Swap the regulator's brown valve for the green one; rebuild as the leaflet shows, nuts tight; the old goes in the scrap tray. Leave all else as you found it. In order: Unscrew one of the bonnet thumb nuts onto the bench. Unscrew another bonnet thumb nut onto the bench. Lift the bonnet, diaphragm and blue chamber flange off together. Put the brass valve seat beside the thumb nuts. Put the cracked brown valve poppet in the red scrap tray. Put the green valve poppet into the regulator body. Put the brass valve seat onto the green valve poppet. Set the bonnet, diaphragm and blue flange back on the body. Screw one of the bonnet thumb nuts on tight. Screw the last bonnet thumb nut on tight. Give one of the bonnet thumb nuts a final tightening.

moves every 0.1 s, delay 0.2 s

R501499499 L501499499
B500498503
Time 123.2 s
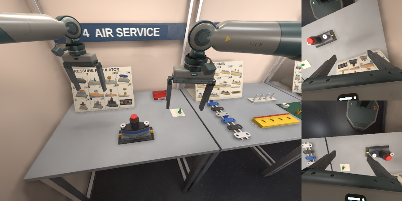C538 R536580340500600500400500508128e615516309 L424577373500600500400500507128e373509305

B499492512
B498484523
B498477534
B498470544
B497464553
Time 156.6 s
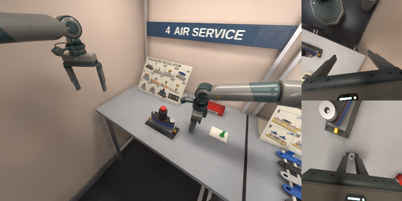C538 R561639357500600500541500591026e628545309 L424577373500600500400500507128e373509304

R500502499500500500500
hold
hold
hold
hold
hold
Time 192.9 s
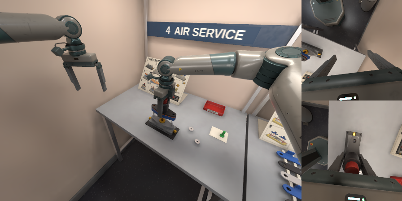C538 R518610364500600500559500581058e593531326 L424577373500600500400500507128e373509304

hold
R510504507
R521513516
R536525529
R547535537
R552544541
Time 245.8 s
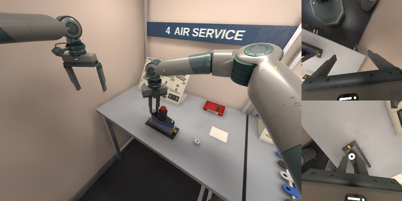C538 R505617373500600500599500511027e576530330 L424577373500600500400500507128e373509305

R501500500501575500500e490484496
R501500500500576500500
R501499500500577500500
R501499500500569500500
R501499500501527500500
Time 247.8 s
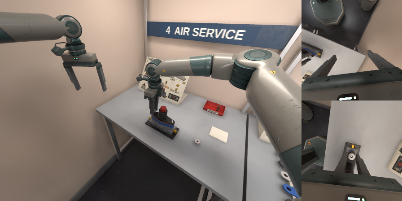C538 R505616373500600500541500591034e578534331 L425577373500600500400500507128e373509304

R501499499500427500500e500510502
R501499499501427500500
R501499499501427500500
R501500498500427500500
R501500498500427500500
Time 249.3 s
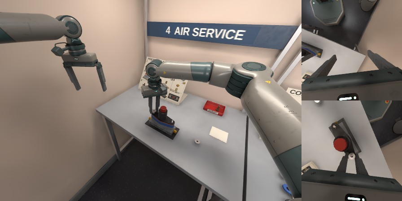C538 R505617373500600500401500483026e580543332 L425577373500600500400500507128e373509304

R500499498500573500500
R500499499500573500500
R500499499500573500500
R500499499500573500500e495491499
R500499499500573500500
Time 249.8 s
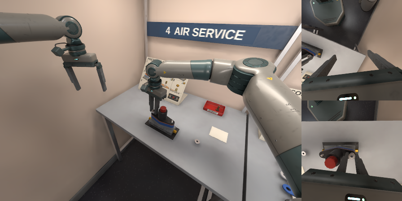C538 R505617373500600500437500578026e579540332 L424577373500600500400500507128e373509304

R500499499500574500500
R500499499500574501500
R500499500500573501500
R500499500500573501500e494489499
R500499500500573500500
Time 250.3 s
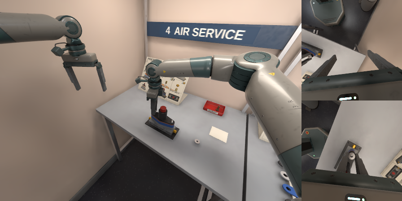C538 R505617373500600500539500592026e578535331 L424577373500600500400500507128e373509304

R500499500500573500500
R500499500501573500500
R500499501501574501500
R500499501501574500500
R500499501501574500500e491486497
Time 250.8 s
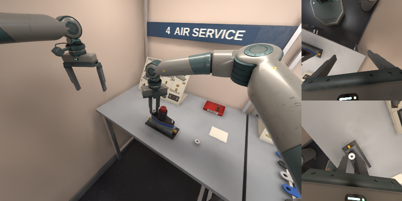C538 R505617373500600500599500511026e576530330 L424577373500600500400500507128e373509305

R501499501501574500500
R501499501501575500500
R501499500501576500500
R501499500501573500500e487483495
R501499500500552500500
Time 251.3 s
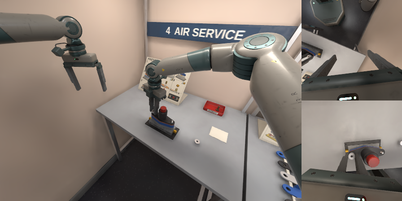C538 R505617373500600500556500417026e574524329 L425577373500600500400500507128e373509305

R501499500500528500500
hold
hold
hold
hold
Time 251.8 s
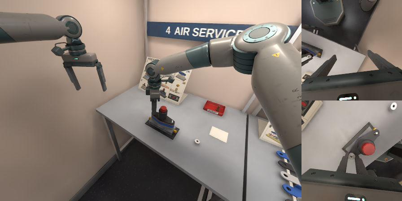C538 R505617373500600500502500400026e571519327 L425577373500600500400500507128e373509305

R502499500501475500510
R502499500501450500508
R502499499500431500500
R501499499500426500500
R501499499500425500500
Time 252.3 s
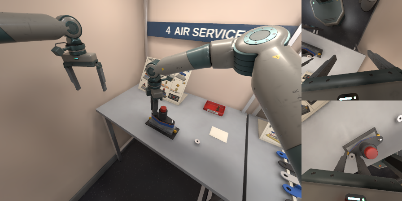C538 R505617373500600500534500406034e572520327 L425577373500600500400500507128e373509304

R501499499501426500500e505517505
R501499498501426500500
R501499498501427500500
R501499499500427500500
R501499499500427500500
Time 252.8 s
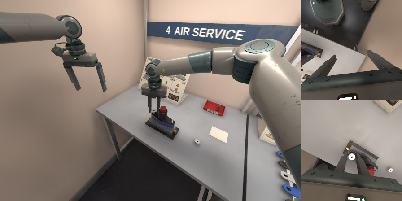C538 R505617373500600500599500487034e576527329 L425577373500600500400500507128e373509304

R501500499500427500500
R501499499500427500500e501513503
R501499499500427500500
R501499499501427500500
R501499499501427500500
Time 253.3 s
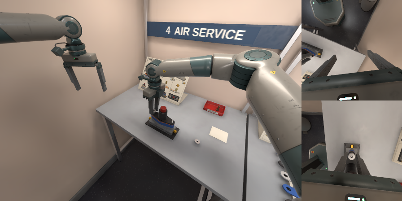C538 R505617373500600500559500581034e578534330 L425577373500600500400500507128e373509304

R501500498500427500500
R501499499500427500500
R501499499500427500500e499509502
R500499499500427500500
R500499499500427499500
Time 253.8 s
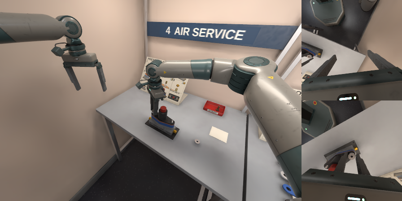C538 R505617373500600500458500591034e579539331 L425577373500600500400500507128e373509304

R501499498500427499500
R501499499501427500500
R501500499500427500500
R501499499500427500500
R501499499500434500500e498505501
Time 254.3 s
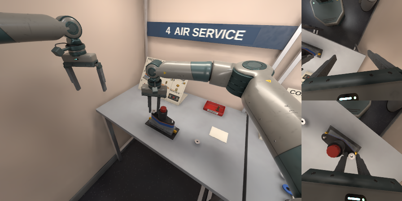C538 R505617373500600500400500506034e580542332 L425577373500600500400500507128e373509304

R501499499500474500500
R501499499500520500466
R501499499500554500500
R501499499500568500500
R501499499500572500500
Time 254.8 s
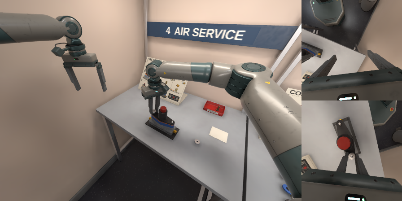C538 R505617373500600500406500465027e580544332 L425577373500600500400500507128e373509304

R501499499500573500500
R500499499500573500500e496491499
R500499499500573500500
R500499499500573500500
R500499499500573500500
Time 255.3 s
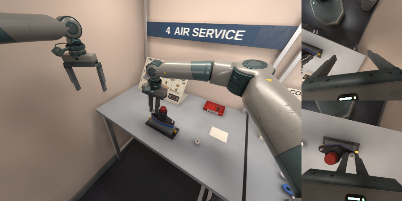C538 R505617373500600500423500563027e579541332 L424577373500600500400500507128e373509304

R500499499500573500500
R500499499500573500500
R500499499500573500500e494490499
R500499500500573501500
R500499500500573501500
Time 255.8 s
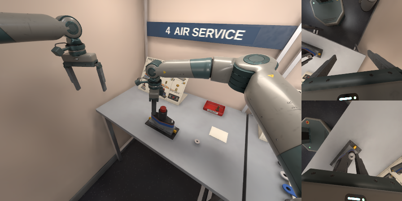C538 R505617373500600500518500598027e578537331 L424577373500600500400500507128e373509305

R500499500500573501500
R500499500500574501500
R500499500500574501500e493487498
R500499500500573501500
R500499500500573500500
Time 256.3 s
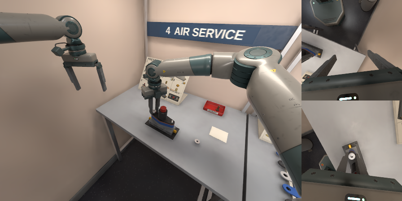C538 R505617373500600500595500531027e577532330 L424577373500600500400500507128e373509305

R500499500501573500500
R501499500501573500500
R501499500500573500500
R501499500500574500500
R501499500500570500500
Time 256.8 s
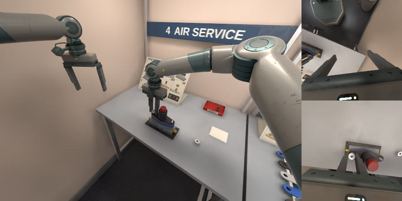C538 R505617373500600500573500432027e574526329 L424577373500600500400500507128e373509305

R501499500501532500500e493492498
R501499500501484500510
R501499500501448500507
R501499500500432500500
R501499499500428500500
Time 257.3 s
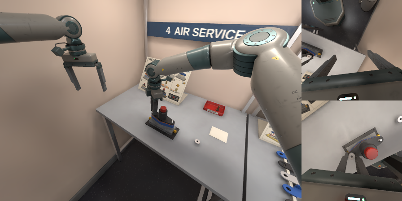C538 R505617373500600500534500406037e572521328 L425577373500600500400500507128e373509305

R501499498500427500500
R501499498501427500500
R501500498501427500500e504515504
R502499499501427500500
R501499499500427500500
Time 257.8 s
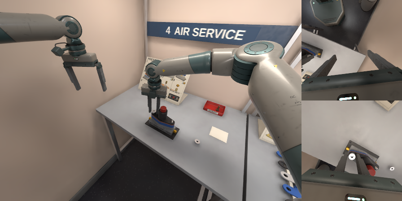C538 R505617373500600500598500483034e576528330 L425577373500600500400500507128e373509304

R501500499500427500500
R501499499500427500500
R501499499500427500500
R501499499500427500500e501512502
R501499499500427500500
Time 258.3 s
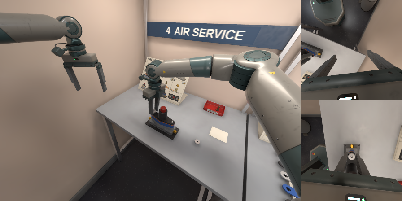C538 R505617373500600500563500578034e578534331 L425577373500600500400500507128e373509304

R501499499500427500500
R501499499501427500500
R501499499500427500500
R501499499500427500500e498509502
R501499499500427500500
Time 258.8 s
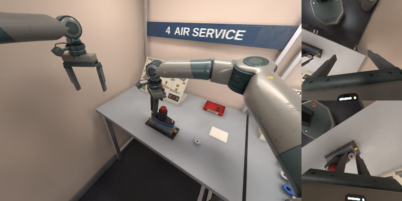C538 R505617373500600500462500592034e579539331 L425577373500600500400500507128e373509304

R500499498501427500500
R500499498501427500500
R501500499500427500500
R501499499500427499500
R501499499500428499500e497505501
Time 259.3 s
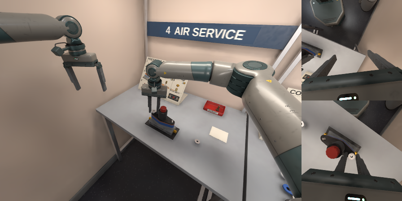C538 R505617373500600500401500511034e580542332 L425577373500600500400500507128e373509304

R500499499501446500500
R501499499500469500500
hold
hold
hold
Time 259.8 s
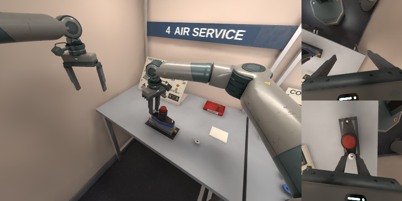C538 R505617373500600500422500437034e580544332 L425577373500600500400500507128e373509304

hold
R501499498500524500466
R501499498500547500500
R501499498500565500500
R500499498500571500500
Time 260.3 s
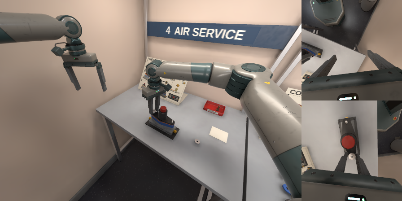C538 R505617373500600500415500447034e580544332 L425577373500600500400500507128e373509304

R500499498500572500500
R501499499500573500500e498493499
R500499499501573501500
R500499499501573501500
R500499499501573501500
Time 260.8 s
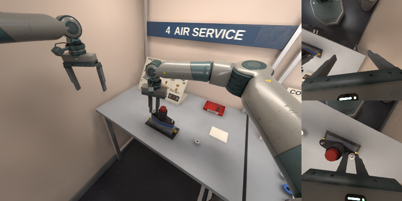C538 R505617373500600500411501545026e579542332 L424577373500600500400500507128e373509304

R500499499500573501500
R500499499500573501500e497491499
R500499499501573501500
R500499499501573501500
R500499499501573501500
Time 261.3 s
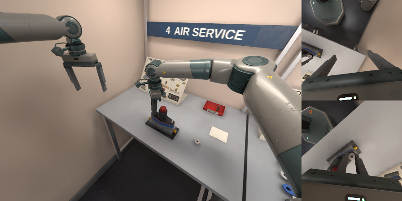C538 R505617373500600500497500600026e578538331 L424577373500600500400500507128e373509304

R500499499501573500500
R500499499500574500500e494489498
R500499499500574500500
R500499499500573500500
R500499499500573500500
